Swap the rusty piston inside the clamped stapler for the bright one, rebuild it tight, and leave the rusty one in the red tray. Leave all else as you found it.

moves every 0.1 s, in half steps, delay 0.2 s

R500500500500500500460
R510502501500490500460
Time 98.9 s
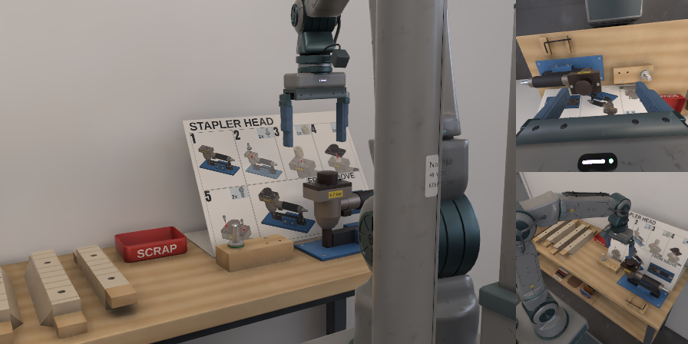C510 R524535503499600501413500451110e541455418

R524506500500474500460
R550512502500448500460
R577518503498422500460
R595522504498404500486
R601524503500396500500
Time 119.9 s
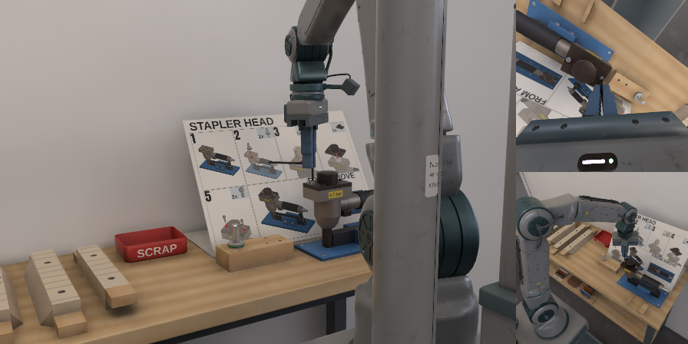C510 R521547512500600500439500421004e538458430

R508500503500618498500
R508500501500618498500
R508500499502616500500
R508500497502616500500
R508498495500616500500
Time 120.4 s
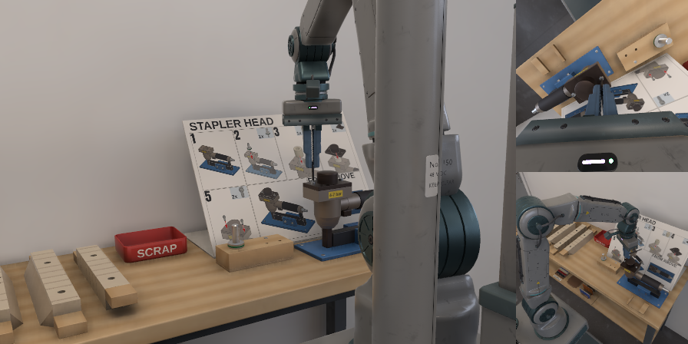C510 R523547512500600500402500518004e537458430

R506500495500616500500
R505500493500618498500
R503500492500618498500
R501500492502616500500
R499500492502616500500
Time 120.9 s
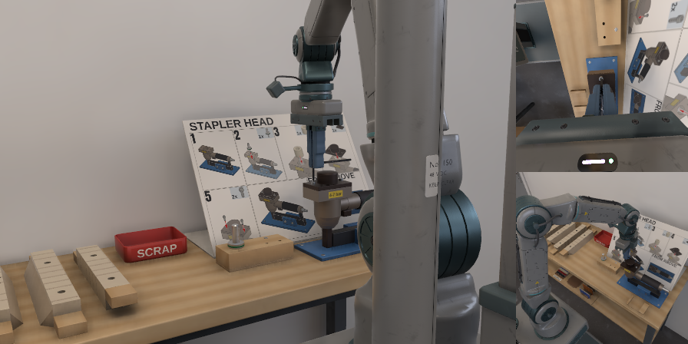C510 R525547511500600500482500598004e536458429

R497500492500618498500
R495500494500618498500
R495500494500608500500
R498500496500568500500
R500502498
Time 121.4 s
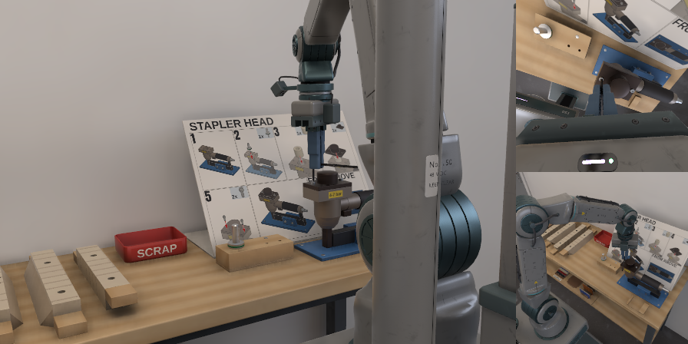C510 R524547509500600500578500563004e535457427

R500504500500504500500
hold
R500504500
R500508500
hold
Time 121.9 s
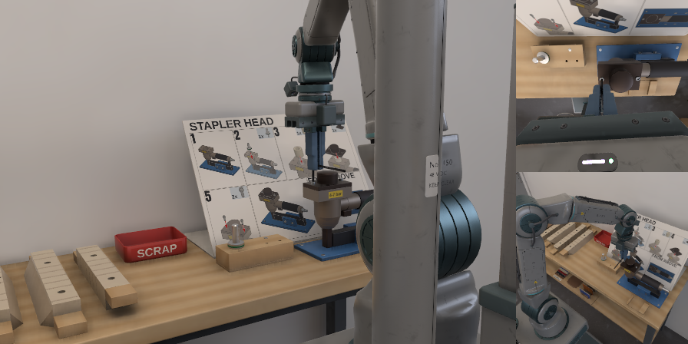C510 R524548509500600500584500554004e535457427

hold
R500500500
R500498500
R502498502
R504498502
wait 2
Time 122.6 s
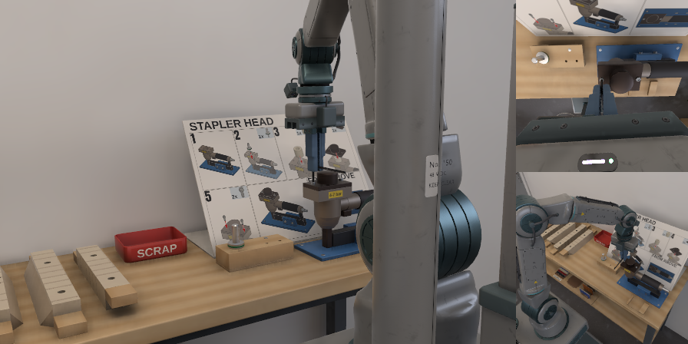C510 R524548509500600499584501554004e534458428

hold
R500500500
hold
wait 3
R502502502500452500500
R504502504500402500500
